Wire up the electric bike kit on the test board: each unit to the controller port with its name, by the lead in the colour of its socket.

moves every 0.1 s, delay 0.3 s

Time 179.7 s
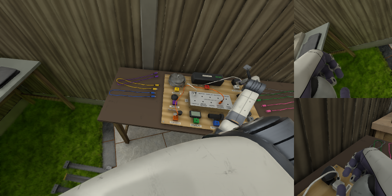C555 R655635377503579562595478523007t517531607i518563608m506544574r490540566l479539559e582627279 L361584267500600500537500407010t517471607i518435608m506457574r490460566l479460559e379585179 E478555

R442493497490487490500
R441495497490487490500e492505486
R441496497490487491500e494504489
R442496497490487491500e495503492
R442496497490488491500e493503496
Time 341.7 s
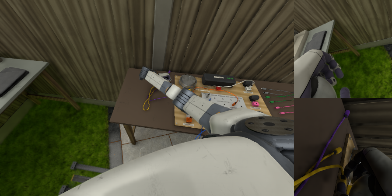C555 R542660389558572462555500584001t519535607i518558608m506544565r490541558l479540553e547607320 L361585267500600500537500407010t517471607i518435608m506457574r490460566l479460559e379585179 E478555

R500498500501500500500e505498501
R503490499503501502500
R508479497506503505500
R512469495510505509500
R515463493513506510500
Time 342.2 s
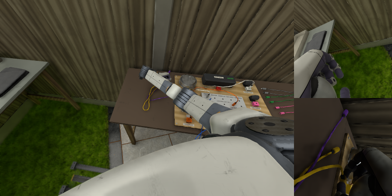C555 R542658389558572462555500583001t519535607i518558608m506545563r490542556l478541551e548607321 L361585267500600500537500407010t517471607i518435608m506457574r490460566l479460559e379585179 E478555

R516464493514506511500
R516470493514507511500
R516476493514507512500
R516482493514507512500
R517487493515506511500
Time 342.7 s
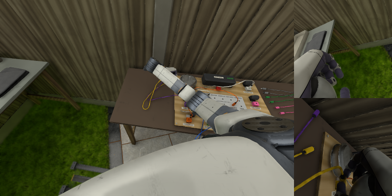C555 R547644387543586473562493578001t519535607i518558608m506545563r490542556l478541551e563609318 L361585267500600500537500407010t517471607i518435608m506457574r490460566l479460559e379585179 E478555

R517490492515506511500
R517493492515506511500
R518495492514507512500
R517498493514507511500e522507476
R517499493514507511500
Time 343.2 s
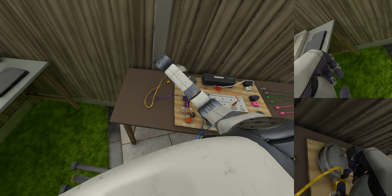C555 R554636384523597493572488568001t519535607i518558608m506545563r490542556l478541551e576613309 L361585267500600500537500407010t517471607i518435608m506457574r490460566l479460559e379585179 E478555

R517501492515506511500
R518503492515506511500
R518504492515506511500
R518506492514506512500
R518508492514506512500
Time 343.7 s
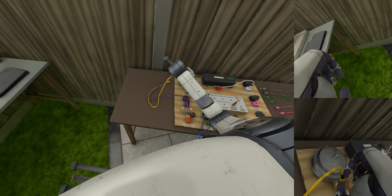C555 R562636381504599516582488556001t519535607i518558608m506545563r490542556l478541551e586618297 L361585267500600500537500407010t517471607i518435608m506457574r490460566l479460559e379585179 E478555

R518510491515507511500
R519512491515507511500e510506461
R519515491515506511500e509505460
R520519491515506511500e506505459
R520522491514506510500
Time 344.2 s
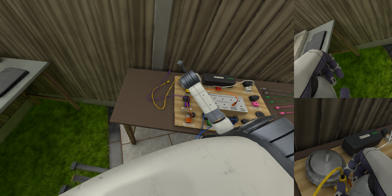C555 R571639378488591541589492544001t519535607i518558608m506545563r490542556l478541551e593622279 L361585267500600500537500407010t517471607i518435608m506457574r490460566l479460559e379585179 E478555

R517522492511505509500
R513518494508504506500
R507511496t501527477r500501500
R503504499502501501500
R500500500
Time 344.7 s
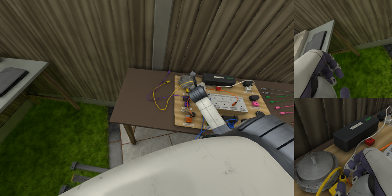C555 R579648375478576561594499534001t519535607i518558608m506545563r490542556l478541551e595624260 L361584267500600500537500407010t517471607i518435608m506457574r490460566l479460559e379585179 E478555

hold
hold
hold
hold
Rt505526479i507471476
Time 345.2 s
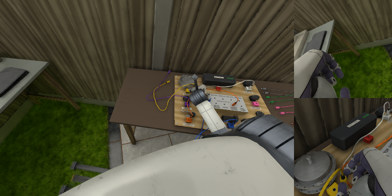C555 R581650374478574564594499533001t517536606i518559609m506545563r490543556l478541551e594625256 L361584267500600500537500407010t517471607i518435608m506457574r490460566l479460559e379585179 E478555

Rt507523483i507472477m500500499r500501499l500501500
Rt507518487i506475480m500501498r500501498l500501499
Rt508513493i504481487m500501497l500501498
Rt508510495i503485490
Rt508509496i503486491m501500500l501500500
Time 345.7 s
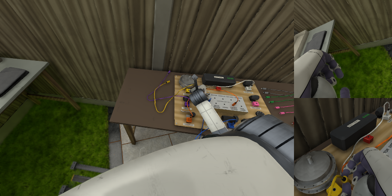C555 R581649374478574564594499533000t510538603i519557608m506545563r490543556l478542551e594625256 L361584267500600500537500407010t517471607i518435608m506457574r490460566l479460559e379585179 E478555

Rm500499502r500500501l500500501
hold
hold
hold
hold
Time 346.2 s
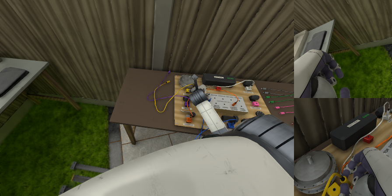C555 R581649374478574564594499533000t514536605i518557608m506545562r490543555l478543550e594625256 L361584267500600500537500407010t517471607i518435608m506457574r490460566l479460559e379585179 E478555

hold
hold
hold
hold
hold
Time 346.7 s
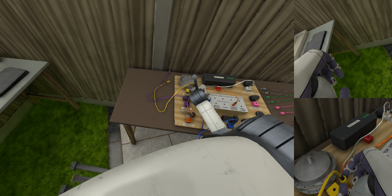C555 R581649374478574564594499533001t515535605i518557608m506545562r490543555l478543550e594625256 L361584267500600500537500407010t517471607i518435608m506457574r490460566l479460559e379585179 E478555

hold
R499502503503499502500t504513494i503487491l501499501
R498504506506498504500
R497506508510497505500
R497507510512497506500
R496507510513497507500
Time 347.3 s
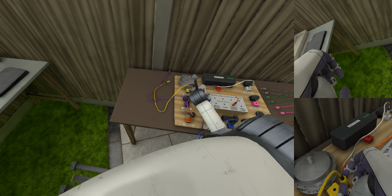C555 R580650374477573564594500533001t516535605i518557608m506545562r490543555l478542550e593625256 L361584267500600500537500407010t517471607i518435608m506457574r490460566l479460559e379585179 E478555

R496506510512497506500e491504495
R497505508510498505500
R498504506507498504500
R498503503504499502500t502514493i503485491
hold
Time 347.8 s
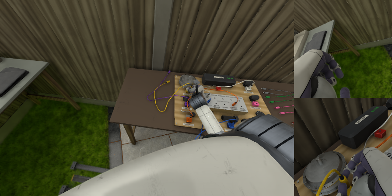C555 R578652379467557575592502538001t517535606i518557608m506545562r490543556l478542551e589627253 L361584267500600500537500407010t517471607i518435608m506457574r490460566l479460559e379585179 E478555

R500500500
hold
hold
hold
hold
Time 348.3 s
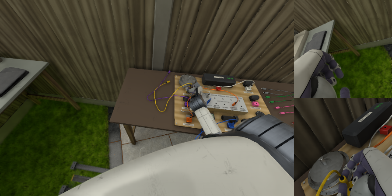C555 R577653381465551578592502540001t516535606i519556608m506545562r490543556l478542551e587628252 L361585267500600500537500407010t517471607i518435608m506457574r490460566l479460559e379585179 E478555

R501502501498500499500
R501505502496500498500
R501508501
R500509500
R500509499
R500506500
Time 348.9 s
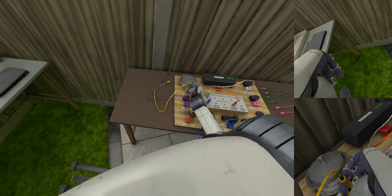C555 R578654382465554577592502540001t516535606i519556608m506545562r490543556l478542551e588628253 L361585267500600500537500407010t517471607i518435608m506457574r490460566l479460559e379585179 E478555

R501505500t503516492i503484490
Rt504519489i504481487
Rt504522487i504479485
R500504499t504524484i505477482
Rt504527482i506475480
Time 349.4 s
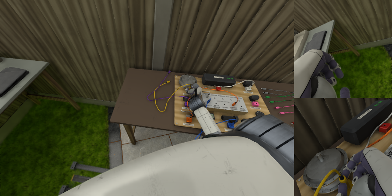C555 R578657382465554577592502540001t516535606i519556608m506545562r490543556l478542551e587628254 L361585267500600500537500407010t517471607i518435608m506457574r490460566l479460559e379585180 E478555

Rt505529479i506473477
R500504499500500499500
R500505499500501498500
R500506499500503499500
R501506499500506499500e485506500
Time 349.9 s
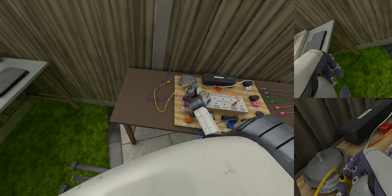C555 R578657382465554577592502540000t517536606i519557608m506545562r490543556l478542551e587628254 L361585267500600500537500407010t517471607i518435608m506457574r490460566l479460559e379585179 E478555

R501507499499509499500e479508501
R500508499499511500500e473509502
R500508499499513500500e473508503
R500507499499513500500e480506506
R500507499499513500500e488504508
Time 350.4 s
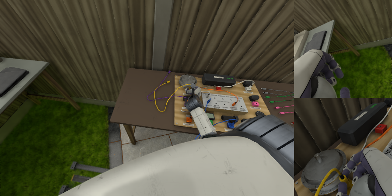C555 R578657382473554580595499532000t517536606i519557608m506545562r490543556l478542551e582630254 L361585267500600500537500407010t517471607i518435608m506457574r490460566l479460559e379585180 E478555

R500507499500511500500e492503507
R499507499500508500500
hold
hold
hold
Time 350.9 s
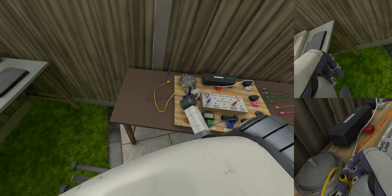C555 R578658382485555582599501517000t518536606i519557608m506545562r490543556l478542551e575632257 L361585267500600500537500407010t517471607i518435608m506457574r490460566l479460559e379585180 E478555

R498507500501497496500
R497507500502489494500
R498507499502484495500
R499507499502484497500e531487492
R500507498502493497500e510496495
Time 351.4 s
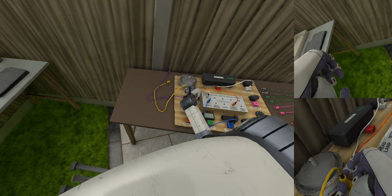C555 R578658382483555582598499521000t518536606i519557608m506545562r490543556l478542551e577632257 L361585267500600500537500407010t517471607i518435608m506457574r490460566l479460559e379585180 E478555

R500508499502504496500e483507497
R499509499501512497500e466513500
R499509499500514498500
R498510499499515500500
R497510500500517500500e468510509
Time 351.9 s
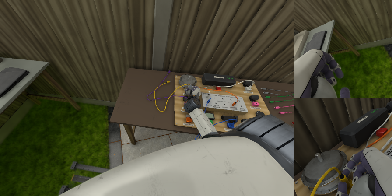C555 R578658382477554581594491533000t518537605i519557608m506545562r490543556l478542551e585629255 L361584267500600500537500407010t517471607i518435608m506457574r490460566l479460559e379585180 E478555

R494509501501515499500e473508509
R493509502t501529477i507472476
hold
hold
hold
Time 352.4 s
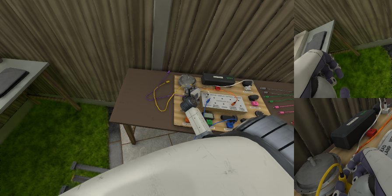C555 R578658382485555582597493523000t522536606i519556608m506545562r490543556l478542551e577631256 L361584267499600500537501407010t517471607i518435608m506457574r490460566l479460559e378585180 E478555

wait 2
R489508502503512493500e477507510
R487507503504512488500
R486507503504512489500
R487510502
R487511502504513499500
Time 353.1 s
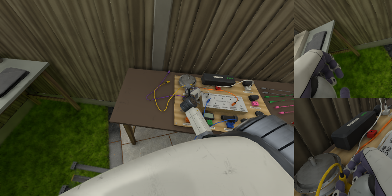C555 R579658382487556582597490523000t523536606i518556608m506545562r490543556l478542551e579631256 L361584267499600500537501407010t517471607i518435608m506457574r490460566l479460559e378585180 E478555

hold
hold
hold
R495505501501507501500
R500498500500502501500
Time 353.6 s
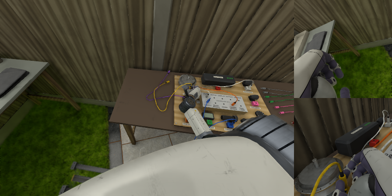C555 R578656382491555583595479524000t523537606i518557608m506545562r490543556l478542551e579631256 L361584267499600500537501407010t517471607i518435608m506457574r490460566l479460559e378585180 E478555

R507492501499502501500
R507486500498501501500
R506486496495499504500t500526480i507472478
R505488492492497505500t499523484i506475482m500501499r500500499l500501499
R503491489490496505500t499519488i505478486m500501498r499501498l500501498e529485498
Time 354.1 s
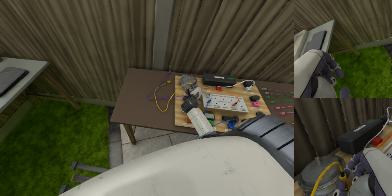C555 R580655381486558581594482529000t522537605i518557608m506545562r490543556l478542551e585629255 L361585267500600500537500407010t517471607i518435608m506457574r490460566l479460559e380585179 E478555

R501494488490495506500t499515491i504482489e530484499
R501496489492495505500t498514492i503483490m501500500e525485498
R501496492494496504500r500500501l500500501e517489498
Re509494499
R500500499498499501500m500499501l501499501
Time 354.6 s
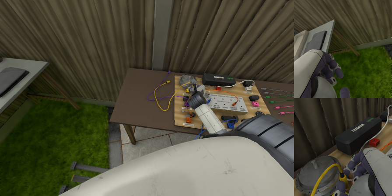C555 R581650377477566571593494535000t521536606i518557609m506546560r490544554l478543549e595624255 L361585267500600500537500407010t517471607i518435608m506457574r490460566l479460559e379585179 E478555

hold
R500500500500499500500
hold
hold
hold
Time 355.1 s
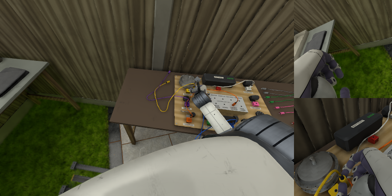C555 R581650374472569566592500539000t517536606i520557609m507545562r490544555l478542550e600621255 L361585267500600500537500407010t517471607i518435608m506457574r490460566l479460559e379585179 E478555

Rt504515492i502483489m500500501
R497503505
R492508513501500501500
R489513518
R490515517502500501500
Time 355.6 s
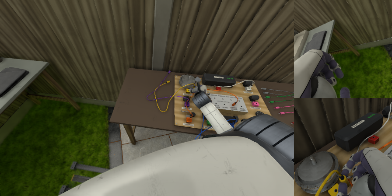C555 R581650374472569566592500539000t516536606i520557609m507545562r490544555l478542550e600621254 L361585267500600500537500407010t517471607i518435608m506457574r490460566l479460559e379585179 E478555

R492515512
R497512505
R500509500
R503507497
R503505497t502517490i503482488r500499500
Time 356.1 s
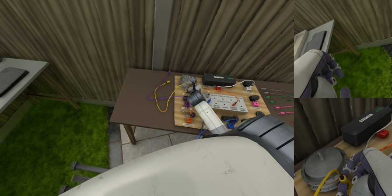C555 R577655381471567568592500540000t517536606i519557609m507545563r490544555l478542550e594624259 L361585267500600500537500407010t517471607i518435608m506457574r490460566l479460559e379585179 E478555

R501505498t503519489i504479486
Rt503522486i504477483
Rt504524483i505475480
Rt505527481i506473478
Rt505529479i506471475
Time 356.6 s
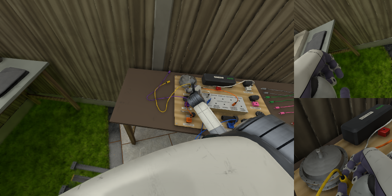C555 R578657381471567568592500540000t517536606i519557609m507545563r490543556l478542550e593625259 L361585267500600500537500407010t517471607i518435608m506457574r490460566l479460559e379585179 E478555

Ri507471475
R502504497499500501500
R503504497498500502500
R503505497498502502500
R502506497498504502500
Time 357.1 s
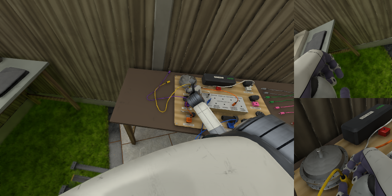C555 R577657381471567568592500540000t517537606i519557609m507545563r490543556l478542550e593625259 L361585267500600500537500407010t517471607i518435608m506457574r490460566l479460559e379585179 E478555

R502507496499507501500
R502508496499510501500
R501509496498512501500e479510502
R501508497498513500500e478510504
R501507497498514500500e477509505
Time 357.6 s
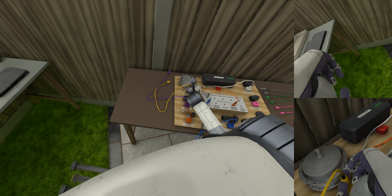C555 R578657381471566569593503536000t516537606i519557609m507545563r490543556l478542550e592626259 L361585267500600500537500407010t517471607i518435608m506457574r490460566l479460559e380585179 E478555

R501507497499513500500
R501507497499508500500
R501507496499504500500
hold
hold
